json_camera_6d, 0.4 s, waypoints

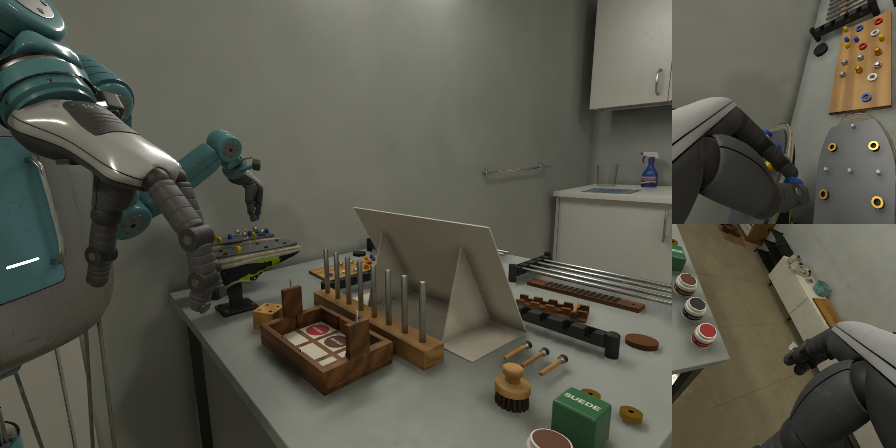R -145 43 295, 4 98 19, 92 3 -39, 96, tips 15 -12 123, 21 106 124, 4 106 125. L -230 -24 1080, 5 98 18, -24 19 -95, 1, tips 15 -35 125, 16 -58 126, 7 -44 65. Base. Camera 416, -4 -98 -18
{"right": {"position": [-0.145, 0.043, 0.295], "rotation": [0.392, -0.188, 0.901, 0.919, 0.032, -0.393], "gripper": 0.096, "thumb": [0.015, -0.012, 0.123], "index": [0.021, 0.106, 0.124], "middle": [0.004, 0.106, 0.125]}, "left": {"position": [-0.230, -0.024, 1.080], "rotation": [0.970, 0.000, -0.244, -0.240, 0.189, -0.952], "gripper": 0.001, "thumb": [0.015, -0.035, 0.125], "index": [0.016, -0.058, 0.126], "middle": [0.007, -0.044, 0.065]}, "base": [0.000, 0.000, 0.000]}

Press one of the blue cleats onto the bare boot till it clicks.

{"right": {"position": [-0.144, 0.043, 0.297], "rotation": [0.392, -0.185, 0.901, 0.919, 0.033, -0.393], "gripper": 0.096, "thumb": [0.015, -0.012, 0.123], "index": [0.021, 0.106, 0.124], "middle": [0.004, 0.106, 0.125]}, "left": {"position": [-0.229, -0.022, 1.082], "rotation": [0.971, 0.001, -0.238, -0.234, 0.186, -0.954], "gripper": 0.000, "thumb": [0.017, -0.043, 0.123], "index": [0.016, -0.050, 0.124], "middle": [0.007, -0.044, 0.065]}, "base": [0.000, -0.028, 0.017]}
